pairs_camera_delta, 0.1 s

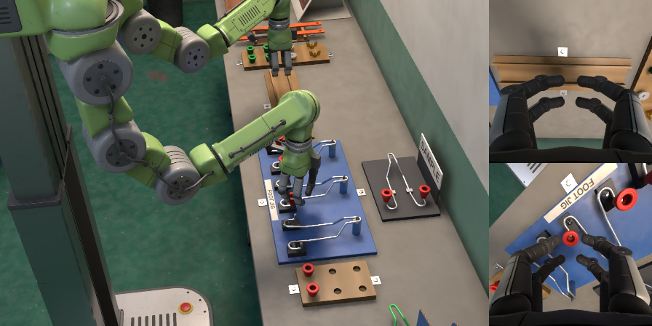R 129 74 1612, 4 76 65, 49 -58 65, 30, tips 18 -22 147, 18 24 147, -18 17 146, -18 -17 146. L 103 -268 1961, 4 76 65, -10 -64 76, 16, tips 19 16 130, 18 -16 131, -18 -16 131, -18 16 131. Base. Camera 1179, -4 -76 -65

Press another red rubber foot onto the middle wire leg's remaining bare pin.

R: position x=+1 y=-6 z=-5 grip=-8 thumb thumb_x=+0 thumb_y=+5 thumb_z=-1 index index_x=+0 index_y=-5 index_z=+0 middle middle_x=+0 middle_y=-3 middle_z=+0 ring ring_x=+0 ring_y=+3 ring_z=+0 | L: position x=+0 y=+0 z=+0 thumb thumb_x=+0 thumb_y=+1 thumb_z=+0 index index_x=+0 index_y=+0 index_z=+0 middle middle_x=+0 middle_y=+0 middle_z=+0 ring ring_x=+0 ring_y=+0 ring_z=+0 | base forward=+0 left=+0 turn_left=+0.0
